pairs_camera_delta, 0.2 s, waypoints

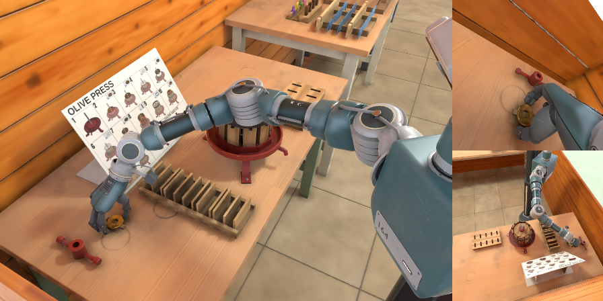R -305 194 1009, -1 74 67, -69 48 -54, 54, tips 15 13 124, 24 82 126, 7 82 125, -10 40 66, -22 39 60. Base. Camera 838, 1 -75 -67

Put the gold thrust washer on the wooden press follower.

position x=+0 y=-3 z=-3 rotation rx=+0.1 ry=+0.6 rz=+0.6 grip=+1 thumb thumb_x=+0 thumb_y=+0 thumb_z=+0 index index_x=+0 index_y=+1 index_z=+0 middle middle_x=-1 middle_y=-1 middle_z=+0 ring ring_x=+0 ring_y=+0 ring_z=+0 little little_x=+1 little_y=+0 little_z=+0 | base forward=+0 left=+1 turn_left=+0.0
